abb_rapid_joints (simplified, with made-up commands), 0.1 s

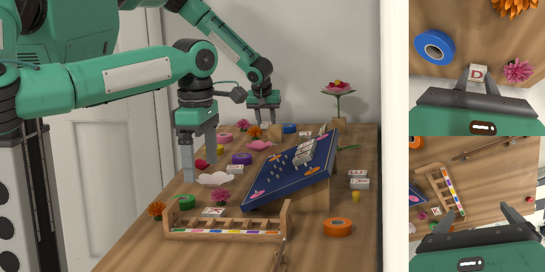R joints 57 56 -66 113 -108 94 -127, 516 -286 197, -1 -1 -100, 0 -100 1, 110. L joints 38 86 -83 84 62 -50 -68, 359 756 22, -3 37 -93, -100 -7 1, 37. Torso joints 756. Base. Camera 972 -1443 578, -35 90 -25, 94 34 -8
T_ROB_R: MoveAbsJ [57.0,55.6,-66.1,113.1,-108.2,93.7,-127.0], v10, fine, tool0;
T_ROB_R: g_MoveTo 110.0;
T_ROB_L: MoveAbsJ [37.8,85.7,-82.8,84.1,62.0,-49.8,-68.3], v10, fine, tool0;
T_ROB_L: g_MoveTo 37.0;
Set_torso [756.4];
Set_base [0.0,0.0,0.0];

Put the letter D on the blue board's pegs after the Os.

T_ROB_R: MoveAbsJ [57.0,55.7,-66.0,113.1,-108.2,93.7,-127.0], v10, fine, tool0;
T_ROB_L: MoveAbsJ [39.1,88.6,-81.2,89.7,61.5,-53.8,-67.0], v300, fine, tool0;
T_ROB_L: g_MoveTo 27.2;
Set_base [0.1,0.0,0.0];
